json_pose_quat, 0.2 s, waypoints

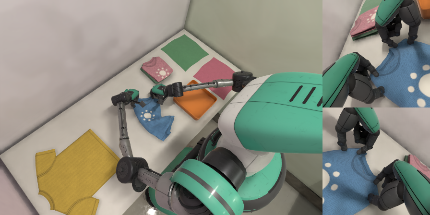R 486 -99 23, 0 8 -100, 100 3 0, 13, tips 15 27 124, 15 67 125, 6 44 74, -10 40 66, -22 39 59. L 548 1 23, -8 -4 -100, -46 89 0, 13, tips 14 -26 124, 15 -66 125, 7 -43 74, -10 -40 66, -21 -39 60. Base. Camera 140 344 992, 26 -39 -88, -71 -69 10
{"right": {"position": [0.486, -0.099, 0.023], "rotation": [0.026, -0.695, -0.718, -0.028], "gripper": 0.013, "thumb": [0.015, 0.027, 0.124], "index": [0.015, 0.067, 0.125], "middle": [0.006, 0.044, 0.074], "ring": [-0.010, 0.040, 0.066], "little": [-0.022, 0.039, 0.059]}, "left": {"position": [0.548, 0.001, 0.023], "rotation": [0.044, 0.239, -0.970, 0.009], "gripper": 0.013, "thumb": [0.014, -0.026, 0.124], "index": [0.015, -0.066, 0.125], "middle": [0.007, -0.043, 0.074], "ring": [-0.010, -0.040, 0.066], "little": [-0.021, -0.039, 0.060]}, "base": [0.000, 0.000, 0.000]}

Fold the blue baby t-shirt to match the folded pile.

{"right": {"position": [0.486, -0.099, 0.018], "rotation": [0.026, -0.694, -0.719, -0.028], "thumb": [0.015, 0.027, 0.125], "middle": [0.006, 0.044, 0.075], "little": [-0.021, 0.039, 0.059]}, "left": {"position": [0.547, -0.001, 0.020], "thumb": [0.015, -0.026, 0.124], "index": [0.015, -0.067, 0.125]}}
